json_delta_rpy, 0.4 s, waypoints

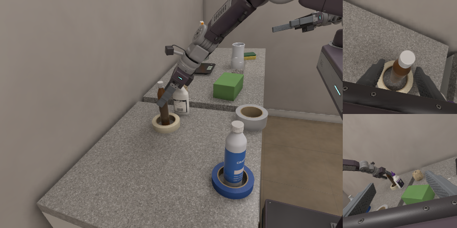R 265 -429 273, 84 54 -7, 49 -80 -34, 110. L 667 58 125, 60 13 -79, 21 -98 0, 66. Camera 355 682 490, 35 -77 -53, -93 -36 -9

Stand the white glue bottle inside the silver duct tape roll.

{"right": {"position": {"x": -1.1, "y": -0.1, "z": 0.2}, "rotation": {"roll": -0.1, "pitch": -0.1, "yaw": 0.0}}, "left": {"position": {"x": -57.3, "y": -28.8, "z": 80.8}, "rotation": {"roll": 0.0, "pitch": 1.3, "yaw": -3.8}, "grip": 0.69}}
